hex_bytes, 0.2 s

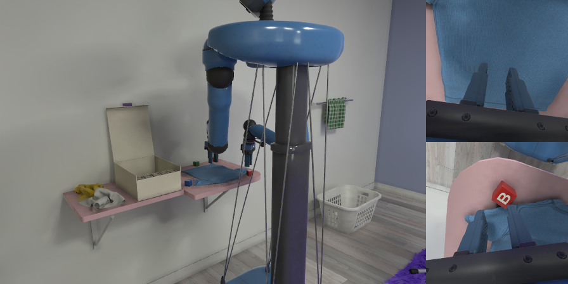R 197 490 1692, -3 100 4, -42 3 -91, 32. L -7 485 1748, -2 100 1, -79 -1 -61, 29. Base. Camera 556, 0 21 98, 100 1 0

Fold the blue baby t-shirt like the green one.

800800800800800800B037176D182A81681E81AAFA800800800
